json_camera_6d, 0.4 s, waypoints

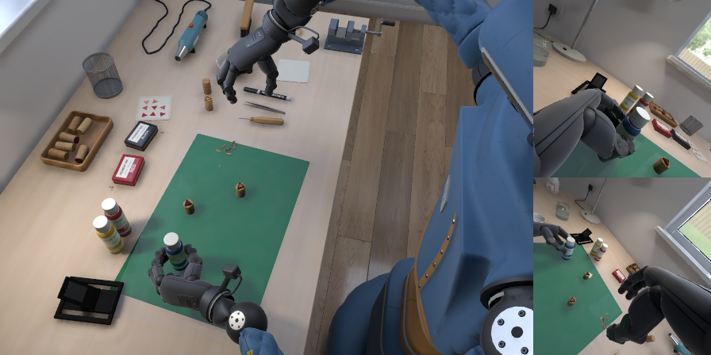R -33 -176 895, 1 59 80, -99 14 -9, 58, tips 16 9 123, 27 84 125, 6 83 125, -13 41 66. L -184 153 873, -25 -54 80, 96 -22 14, 31, tips 16 -20 124, 25 -67 125, 6 -68 125, -14 -43 56. Camera 863, -1 -58 -81
{"right": {"position": [-0.033, -0.176, 0.895], "rotation": [0.161, 0.793, -0.587, -0.987, 0.136, -0.087], "gripper": 0.058, "thumb": [0.016, 0.009, 0.123], "index": [0.027, 0.084, 0.125], "middle": [0.006, 0.083, 0.125], "ring": [-0.013, 0.041, 0.066]}, "left": {"position": [-0.184, 0.153, 0.873], "rotation": [-0.103, -0.809, -0.578, 0.964, -0.225, 0.143], "gripper": 0.031, "thumb": [0.016, -0.020, 0.124], "index": [0.025, -0.067, 0.125], "middle": [0.006, -0.068, 0.125], "ring": [-0.014, -0.043, 0.056]}}

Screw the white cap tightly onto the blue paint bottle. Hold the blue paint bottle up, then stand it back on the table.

{"right": {"position": [-0.031, -0.182, 0.898], "rotation": [0.221, 0.788, -0.574, -0.975, 0.185, -0.121], "gripper": 0.058, "thumb": [0.016, 0.009, 0.123], "index": [0.027, 0.084, 0.125], "middle": [0.006, 0.083, 0.125], "ring": [-0.013, 0.041, 0.066]}, "left": {"position": [-0.184, 0.153, 0.873], "rotation": [-0.104, -0.810, -0.578, 0.964, -0.226, 0.143], "gripper": 0.041, "thumb": [0.017, -0.014, 0.123], "index": [0.026, -0.076, 0.124], "middle": [0.006, -0.077, 0.124], "ring": [-0.014, -0.042, 0.059]}}
